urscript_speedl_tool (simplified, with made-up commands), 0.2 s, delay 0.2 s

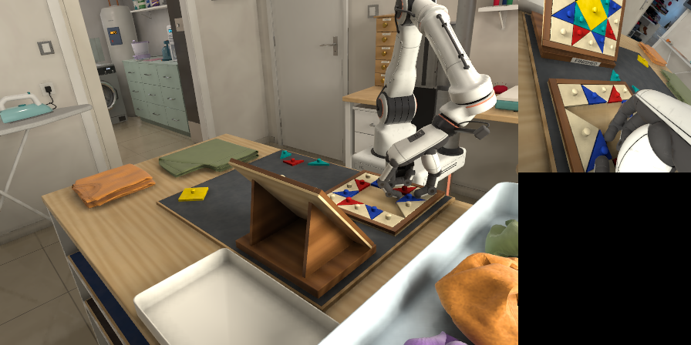R 343 487 857, 0 100 -1, -99 0 13, 13, tips 24 43 154, 24 93 156, 9 62 102, -14 58 88, -31 55 82. Base. Camera 510, -4 40 92, 99 10 0

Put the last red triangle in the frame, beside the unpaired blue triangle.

speedl(in_tool([-0.009, 0.014, -0.072, 0.00, -0.01, -0.04]), a=5)
rq_move(233)
set_thumb([0.000, 0.000, 0.000])
set_index([0.000, -0.020, 0.000])
set_middle([0.000, 0.000, 0.000])
set_ring([0.000, 0.000, 0.007])
set_little([0.000, 0.000, 0.000])
set_base([0.000, 0.000, 0.00])
